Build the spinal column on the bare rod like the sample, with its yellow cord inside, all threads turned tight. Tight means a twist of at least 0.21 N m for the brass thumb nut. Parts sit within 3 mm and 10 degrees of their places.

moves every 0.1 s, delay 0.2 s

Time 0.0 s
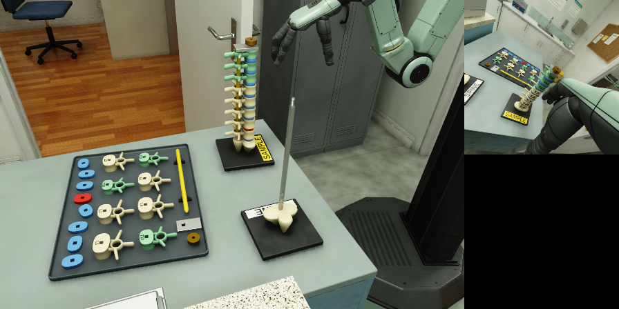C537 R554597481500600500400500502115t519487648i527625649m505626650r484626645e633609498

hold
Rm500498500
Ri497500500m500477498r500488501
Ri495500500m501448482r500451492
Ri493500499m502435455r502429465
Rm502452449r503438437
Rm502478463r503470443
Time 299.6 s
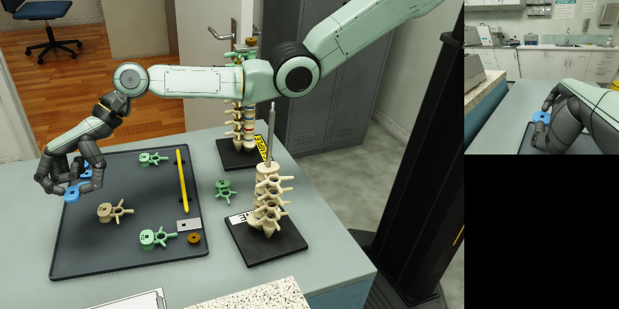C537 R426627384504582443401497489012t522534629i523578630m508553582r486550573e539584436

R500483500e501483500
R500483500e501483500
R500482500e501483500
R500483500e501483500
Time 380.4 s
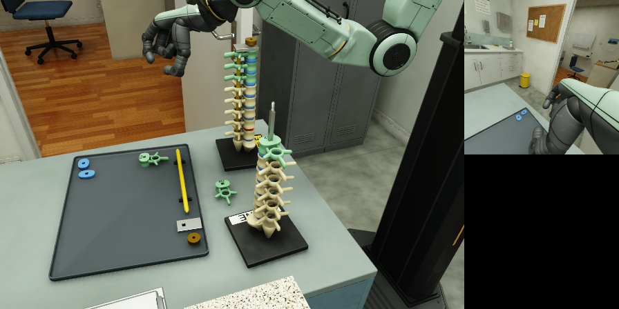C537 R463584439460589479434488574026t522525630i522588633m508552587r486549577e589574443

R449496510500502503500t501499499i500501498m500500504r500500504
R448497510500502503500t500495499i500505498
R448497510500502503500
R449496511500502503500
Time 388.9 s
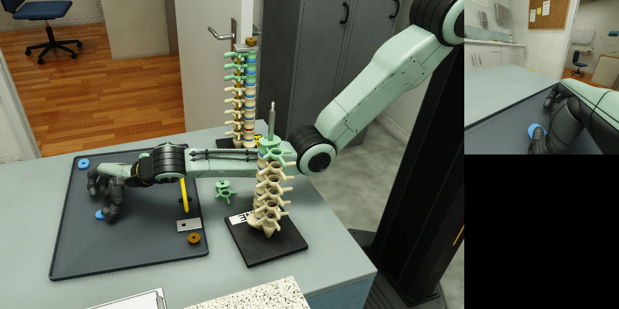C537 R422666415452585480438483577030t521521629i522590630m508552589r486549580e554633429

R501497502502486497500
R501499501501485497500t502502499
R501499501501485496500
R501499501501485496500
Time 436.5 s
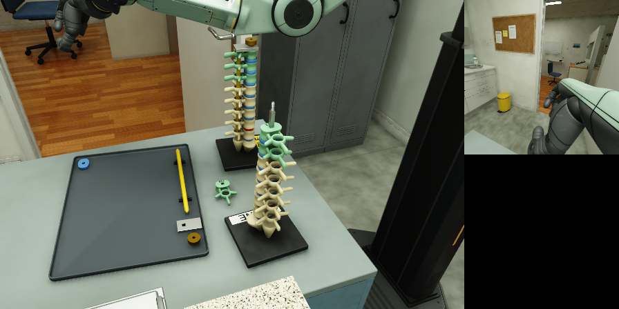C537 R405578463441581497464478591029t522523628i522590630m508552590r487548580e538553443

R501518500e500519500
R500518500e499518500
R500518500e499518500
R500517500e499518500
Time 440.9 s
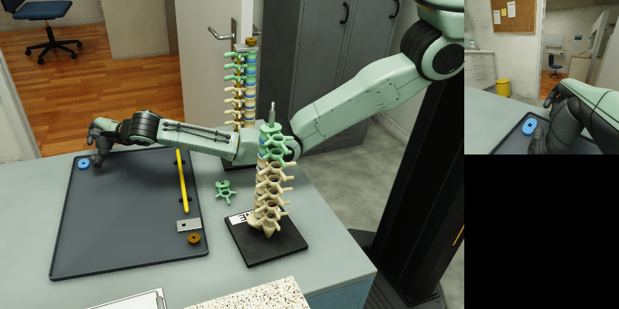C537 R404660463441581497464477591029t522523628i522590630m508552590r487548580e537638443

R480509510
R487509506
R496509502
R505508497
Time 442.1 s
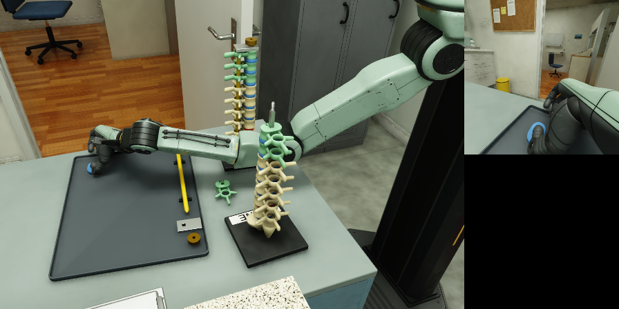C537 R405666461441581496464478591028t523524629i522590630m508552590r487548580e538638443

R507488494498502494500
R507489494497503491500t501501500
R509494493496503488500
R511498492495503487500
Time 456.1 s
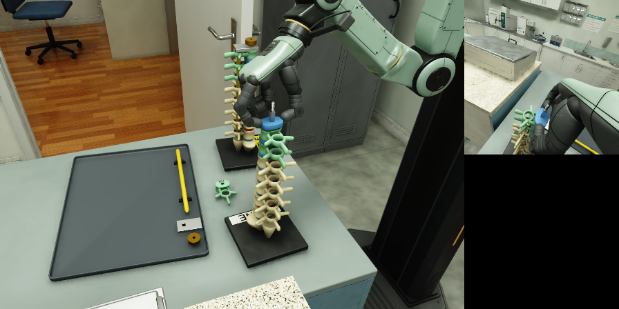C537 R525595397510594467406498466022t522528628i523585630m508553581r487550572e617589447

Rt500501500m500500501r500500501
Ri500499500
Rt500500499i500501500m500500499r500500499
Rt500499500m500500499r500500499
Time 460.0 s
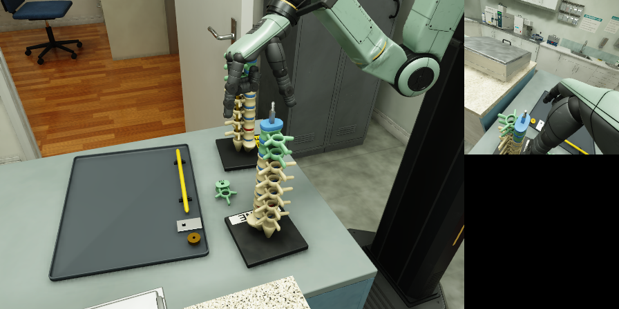C537 R517588406509595469405499467075t519489648i520616650m508552589r487548579e607588446

R457508515505504501500t500507499i500489500
R456509511505504501500t500505498i500489500
R456509508505505502500t500507500i500489500
R457508506505505502500t500509500i500489500
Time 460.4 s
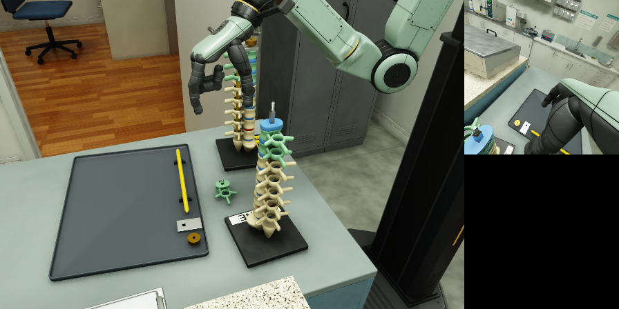C537 R496592414507597476404500473055t519502649i520601650m508552589r487548579e591585445

R462507505505504502500t500511500i500489500
R471505505504503502500t500511500i500489500
R481503505502502501500t500511500i501489500
R491501503t500511500i501488500
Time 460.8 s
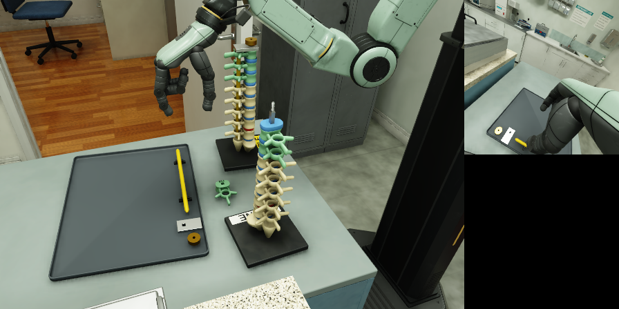C537 R479595417505598482402501479037t519514649i520587650m508552589r487548579e580581444

R498500500501501501500t500511500i500495500
Rt500510500i500495500
Rt500510500
Ri500499500
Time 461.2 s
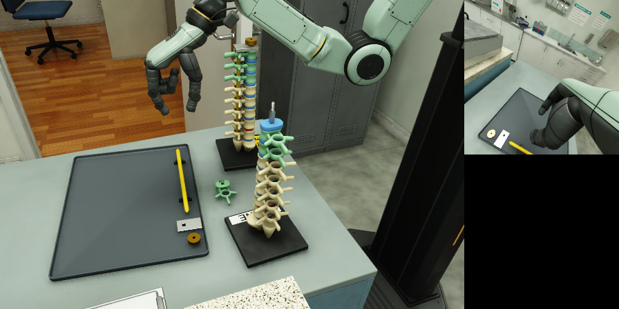C537 R476595418504599483402501480021t519525649i521578650m508552589r487548579e578580444

Rt501503499i501495499m500500499r500500499
Rt500501500i500499500m500500501r500500501
R499500500t500503500 B499500500
R497500499m500500501r500500501 B497500500
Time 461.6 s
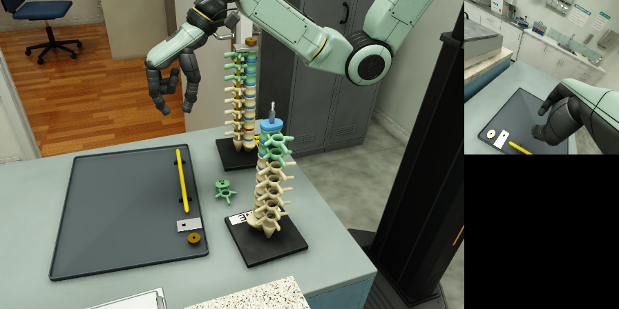C537 R476595417504599483402500480011t520533648i521575650m508552589r487548579e579580444

R496500499t500501500i500499500 B496500500
R496499499t500504499i500495499m500500498r500500498 B495500500
R495499498t499500500i500499500m500500499r500500499 B494500500
R493500498t500501500i500502500 B493500500
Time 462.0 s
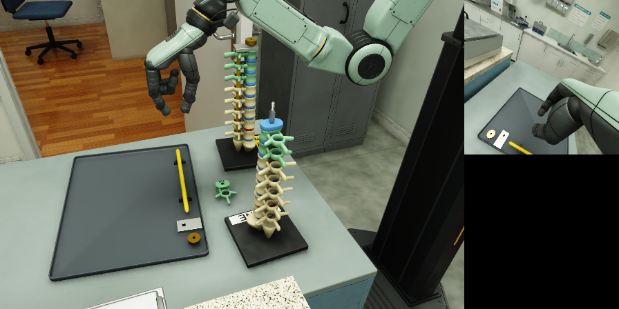C537 R476596417504599483402500480009t520535649i521575650m508552590r487548580e579580444

R492500497m500500501r500500501 B492500500
R492500497 B491500500
R491500497 B490500500
R490499497 B489500500
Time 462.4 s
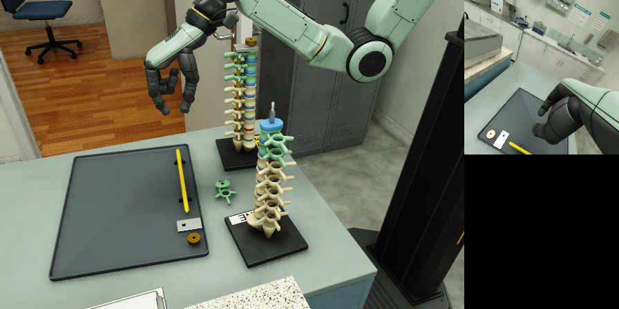C537 R476596417504599483402501480008t519536648i521575650m508552590r487548580e579578445

R489499496 B488500500
R489500496 B488500500
R488500496 B487500500
R487500495 B486500500
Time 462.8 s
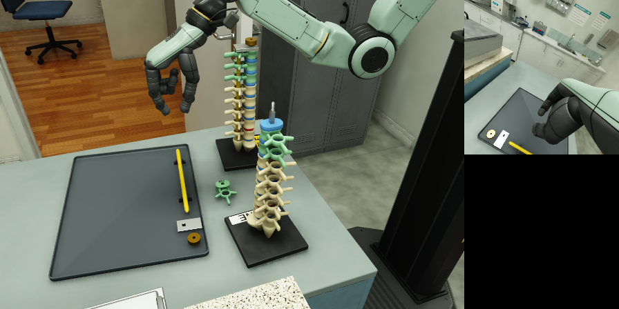C537 R476596417504599483402501480008t519536648i521575650m508552590r487548580e580577445

R486500495 B486500500
R486499495 B485500500
R486500495 B484500500
R485499495 B484500500
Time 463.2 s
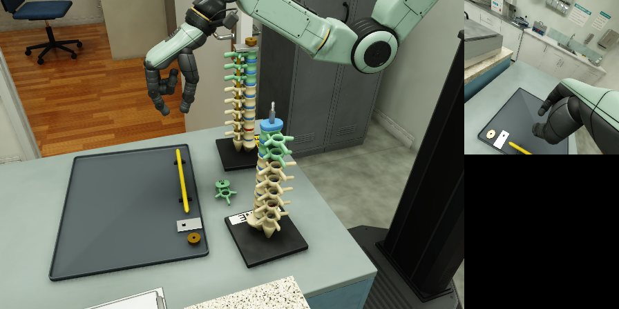C537 R476596417504599483402501480008t519536648i521575650m508552590r487548580e581574446

R485499495 B484500500
R485500495 B484500500
R485500495 B484500500
R484499495 B484500500
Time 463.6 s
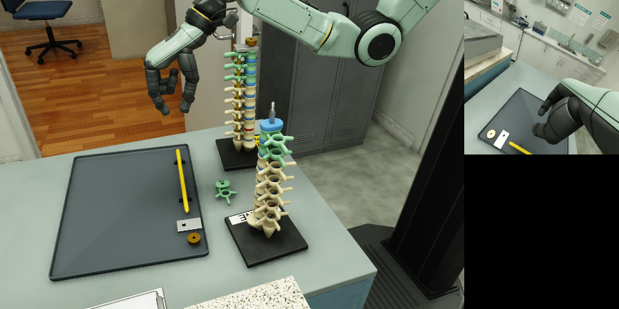C537 R476596417504599483402501480008t519536648i521575650m508552590r487548580e583570448

R484500495 B483500500
R484500495 B483500500
R485500495 B483500500
R485499494 B484500500
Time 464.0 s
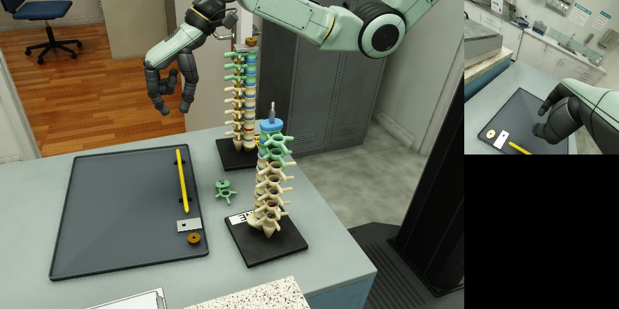C537 R476596417504599483402501480008t519536648i521575650m508552590r487548580e583566448

R485499494 B484500500
R485500495 B485500500
R486500496 B485500500
R487500496 B486500500
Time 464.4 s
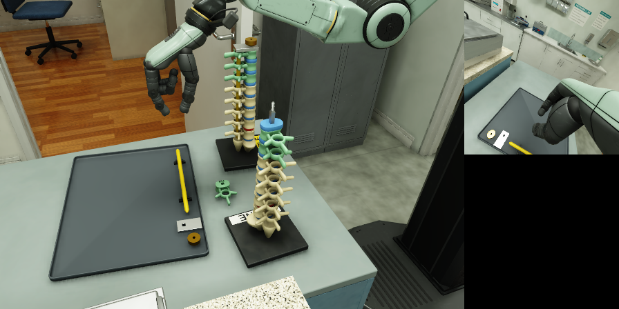C537 R476595417504599483402501480008t519536648i521575650m508552590r487548580e585561449

R487500496 B486500500
R487499496 B486500500
R488500496 B487500500
R489499496 B489500500
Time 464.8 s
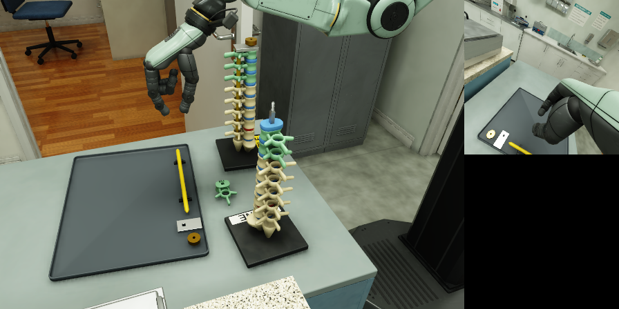C537 R476596417504599483402501480008t519536648i521575650m508552590r487548580e586555450

R490500496 B489500500
R490500497 B490500500
R492500497 B491500500
R492499497 B492500500
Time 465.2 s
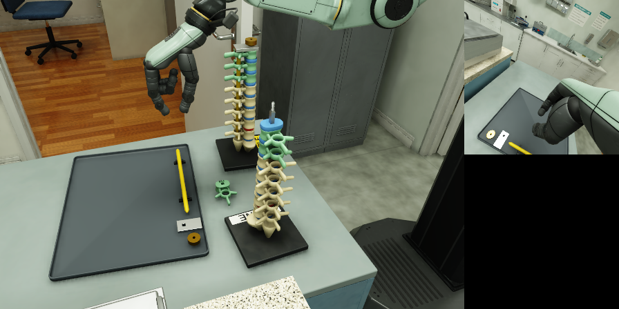C537 R476596417504599483402501480008t519536648i521575650m508552590r487548580e587551451

R493501498 B492500500
R494500498 B493500500
R495500498 B495500500
R497500498 B496500500
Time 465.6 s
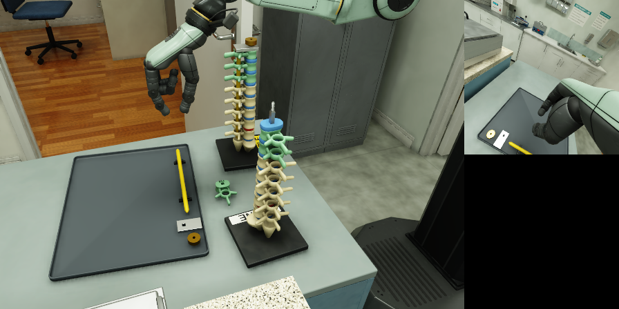C537 R476596417504599483402500480008t519536648i521575650m508552590r487548580e587546451

R497500499 B497500500
R498500500
R499499500
hold
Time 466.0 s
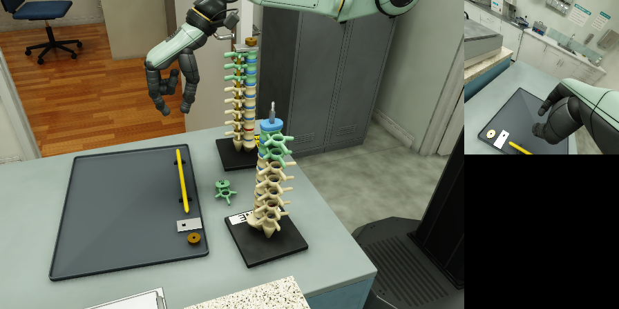C537 R476596417504599483402500480008t519536648i521575650m508552590r487548580e588545451

hold
hold
hold
R500502500
R500506500e500506500
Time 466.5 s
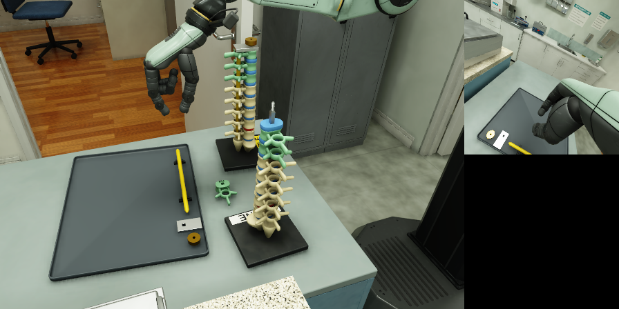C537 R476595417504599483402500480008t519536648i521575650m508552590r487548580e587544451

R500511500e500513500
R500516500e500518500
R500520500e500520500
R500524500e500521500
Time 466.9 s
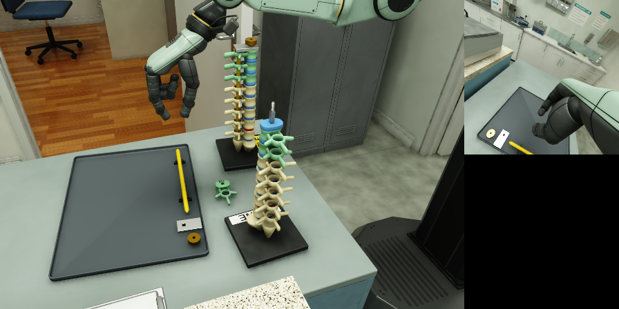C537 R476600417504599483402500480008t519536648i521575650m508552590r487548580e587549451

R500526500e500521500
R500522500e500521500
R500521500e500521500
R500521500e500521500
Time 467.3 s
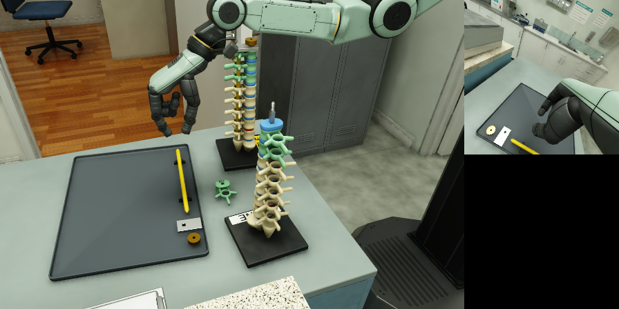C537 R476611417504599483402500480008t519536648i521575650m508552590r487548580e587558451

R500521500e500521500
R500521500e500521500
R500519500e500521500
R500519500e500521500
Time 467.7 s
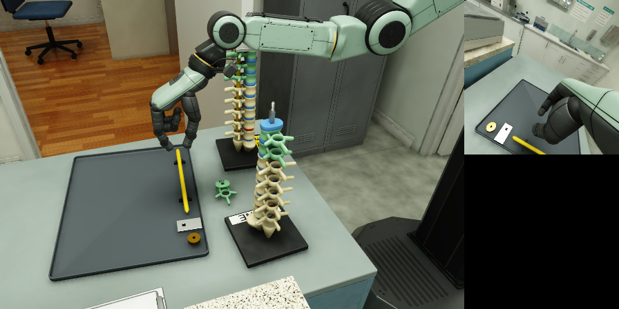C537 R476620417504599483402500480008t519536648i521575650m508552590r487548580e587566451

R500521500e500521500
R501521500e500521500
R500521500e500520500
R500521500e500520500
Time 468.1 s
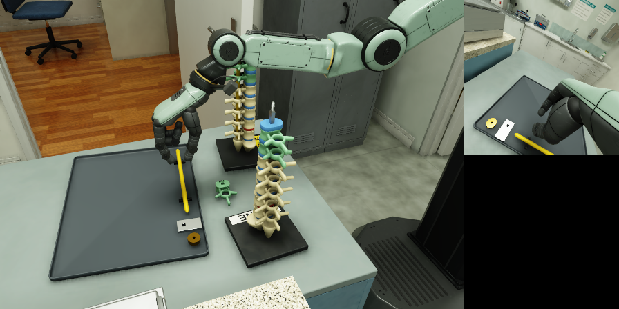C537 R476629417504599483402500480008t519536648i521575650m508552590r487548580e587575451

R500520500e500520500
R500519500e500520500
R500519500e500520500
R500519500e500520500
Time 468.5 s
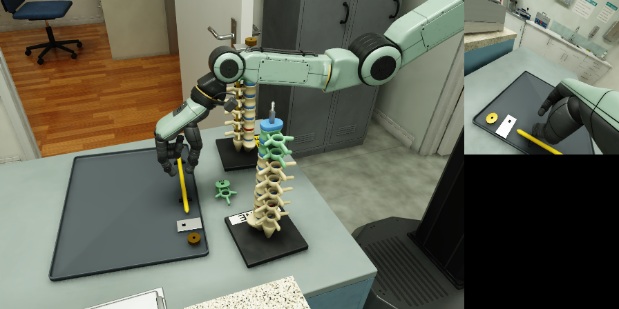C537 R476639417504599483402500480008t519536648i521575650m508552590r487548580e587586451

R500519500e500520500
R500519500e500520500
R500518500e500520500
R500515500e500520500
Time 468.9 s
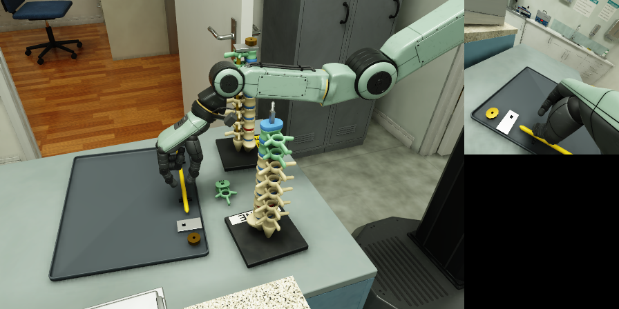C537 R476647417504599483402500480008t519536648i521575650m508552590r487548580e587593451

R500510500e500516500
R500505500
hold
hold
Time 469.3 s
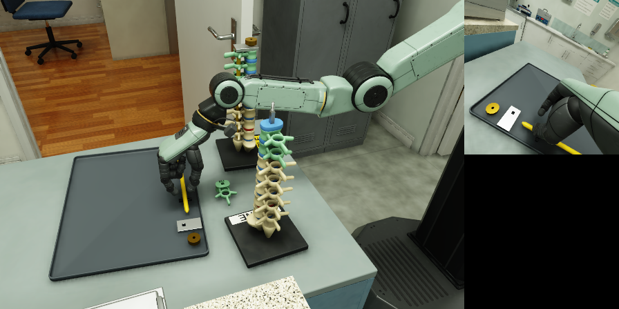C537 R476653417504599483402500480008t519536648i521575650m508552590r487548580e587602451

R501501500
hold
hold
R502508495
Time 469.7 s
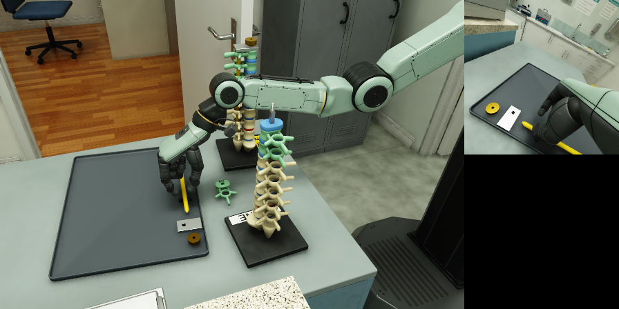C537 R476653417504599483402500480008t519536648i521575650m508552590r487548580e587602451

R504517491
R504522492
R501521496
R500516499
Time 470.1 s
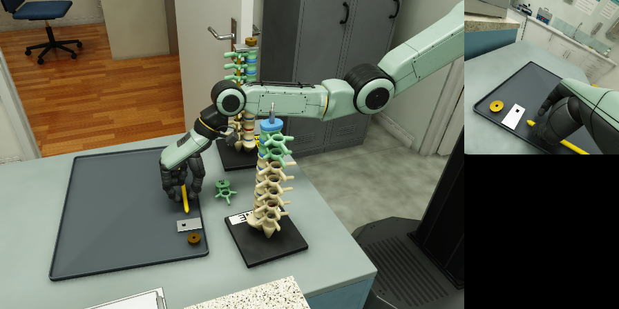C537 R477658415504599483402500480008t519536648i521575650m508552590r487548580e588602450

R500510501
R500505501
R500502500
hold
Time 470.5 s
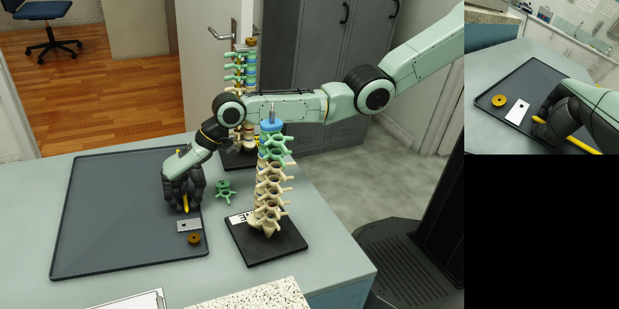C537 R477664415504599483402500480008t519536648i521575650m508552590r487548580e588603450

hold
Rt500501500i500499500
Rt500505500i500496500
hold
Ri500496500
Rt500504500i501496500
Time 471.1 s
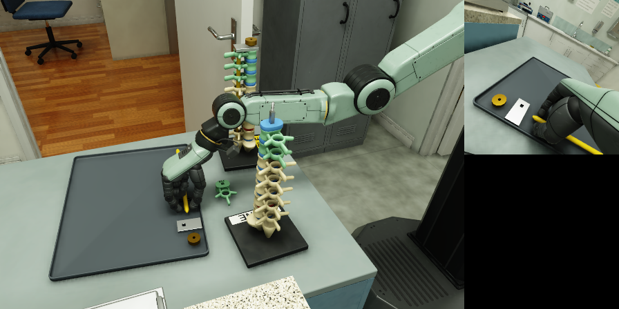C537 R477664414504599483402500480005t520539648i521573650m508552590r487548580e588603450

Rt500504500i501496500
Rt500499500i501496500
Rt500501500i500499500
Rt500504499i500497499m500500498r500500498
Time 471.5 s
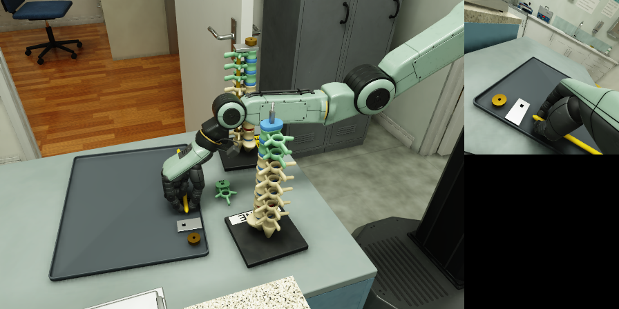C537 R477664414504599483402500480000t520542649i522569650m508552590r487548580e588603450

Rm500500496r500500496
Rt500506499i500497499
Rm500500496r500500497
Rt500505499m500500496r500501497
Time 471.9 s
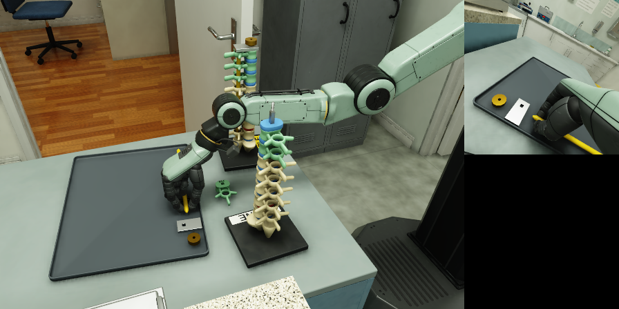C537 R477664414504599483402500480000t520542649i522569650m508553586r487548577e588603450

hold
hold
R500491501
R500481502
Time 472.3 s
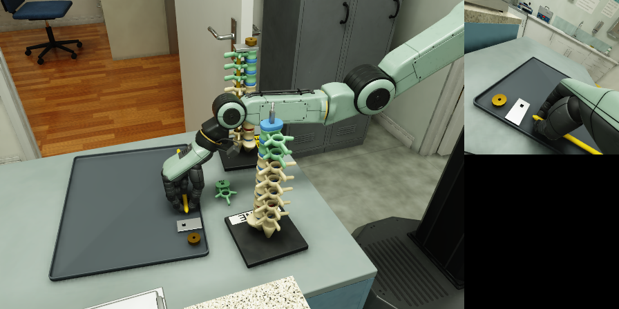C537 R477664414504599483402500480000t519542649i522569650m508553583r487549574e588603450

R499475503
R499473504
R499469506
R499466508
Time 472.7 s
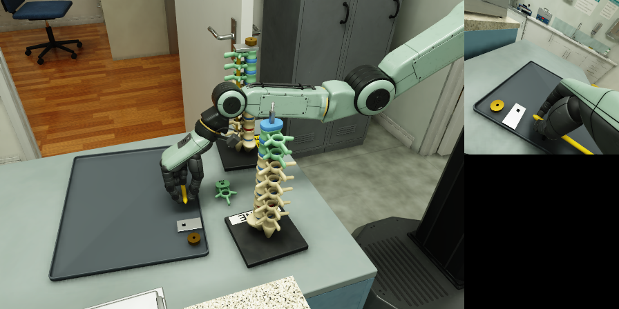C537 R477654416503599483402500480000t519543649i522569650m508553583r487549574e588603451

R498463510
R497461513
R496461517
R496462521
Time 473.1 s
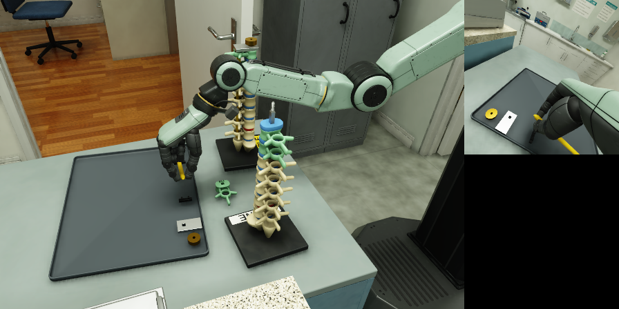C537 R476640419503599483402500480000t519543649i522569650m508553583r487549574e587601452

R495463524
R494465526
R494467529
R494469531
